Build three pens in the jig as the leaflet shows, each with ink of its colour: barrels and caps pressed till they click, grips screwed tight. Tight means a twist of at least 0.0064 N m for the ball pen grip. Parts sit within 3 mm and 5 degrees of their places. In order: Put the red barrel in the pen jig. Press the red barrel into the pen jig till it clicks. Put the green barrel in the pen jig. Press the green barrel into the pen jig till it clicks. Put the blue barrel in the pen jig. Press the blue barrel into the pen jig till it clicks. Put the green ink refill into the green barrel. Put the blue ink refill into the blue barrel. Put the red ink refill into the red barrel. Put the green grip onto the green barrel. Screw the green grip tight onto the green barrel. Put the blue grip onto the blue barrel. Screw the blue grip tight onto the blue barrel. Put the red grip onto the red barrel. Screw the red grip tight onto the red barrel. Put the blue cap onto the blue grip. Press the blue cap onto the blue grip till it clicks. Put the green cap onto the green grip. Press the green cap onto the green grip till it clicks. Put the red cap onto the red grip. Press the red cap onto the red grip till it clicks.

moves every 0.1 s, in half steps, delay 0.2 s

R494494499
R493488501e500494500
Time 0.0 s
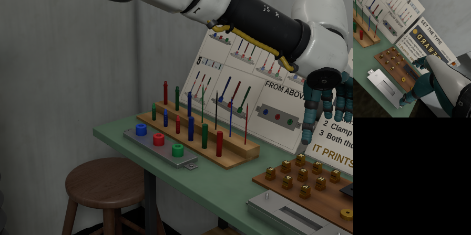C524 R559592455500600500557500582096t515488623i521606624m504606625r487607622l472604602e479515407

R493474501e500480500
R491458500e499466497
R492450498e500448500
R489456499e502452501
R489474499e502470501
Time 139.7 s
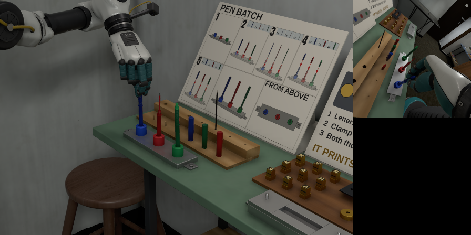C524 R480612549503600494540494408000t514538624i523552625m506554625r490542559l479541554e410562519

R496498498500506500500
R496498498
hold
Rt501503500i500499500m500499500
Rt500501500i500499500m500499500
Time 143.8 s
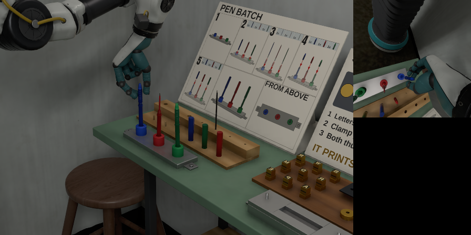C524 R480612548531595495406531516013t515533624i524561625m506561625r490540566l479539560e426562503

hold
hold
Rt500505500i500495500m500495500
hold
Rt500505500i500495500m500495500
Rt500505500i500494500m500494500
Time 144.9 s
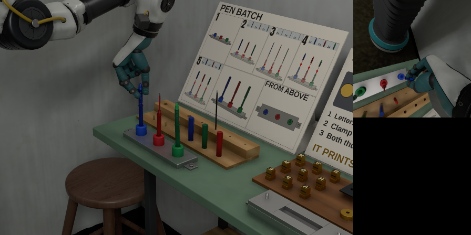C524 R480612548530595495406531516003t515536625i524553626m506554626r490540566l479539560e426562504

Rt500505499r500500497l500500497
R497496501498522499500r500500497
R497496501498564499500i499497499
R499496502500604500500r499501498l500501499
R501496503503622499500
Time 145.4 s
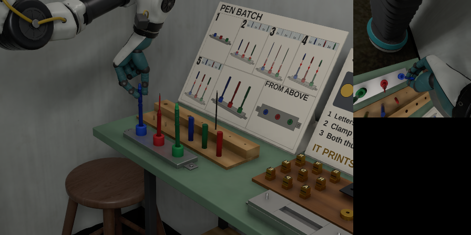C524 R480612548530595492408531524002t515538624i524555625m506555625r490540561l479539555e426562504

R501496503503626499500t501505498m500497498l500501499
R501496503500628500500r500501499
R501496503500630500500m500497499
R502496501501630498500l501500499
R502496501501630498500
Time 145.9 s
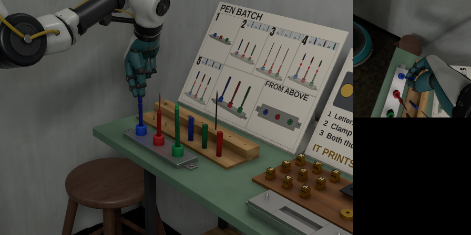C524 R480613548509595470471531591002t515538624i524555625m506555625r490541560l478541554e425567493

R501496498501630498500
R501496498500630500500
R502496496500630500500
R500496496500630500500
R500496496498632499500
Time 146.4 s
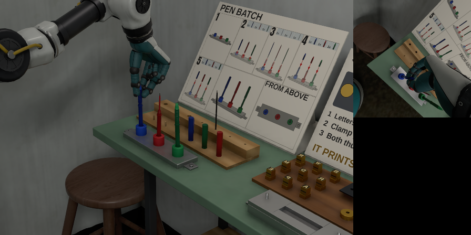C524 R480613548478595478567531567002t515538624i524555625m506555625r490542559l479541554e417573489

R497496496498632499500
R497496496498632499500
R495496496498632499500
R494496495498632499500
R494496495500630500500
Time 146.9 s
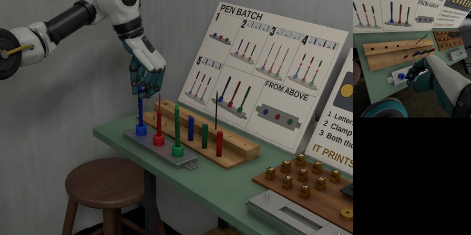C524 R480613548470595510591531472002t515538624i524555625m506555625r490542559l479541554e412573496

R493496497500630500500
R495494497499618502500
R494494499497574501500
R496494498499532502500
Rt500504499m500498499
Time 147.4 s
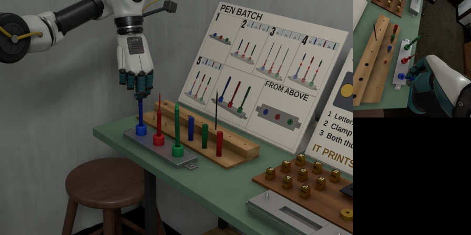C524 R480613548493595530522531408002t515538624i524555625m506555625r490542559l479541554e414568506

Rl500500501
Rr500500501
R497496501t500502500i500499500m500499500
Rt500500499i500501500m500501500r500500499l500500499
Rt500498500i500502500m500503500r500500499
Rt500496500i500504500m500504500
Rt500496500i500504500m500504500
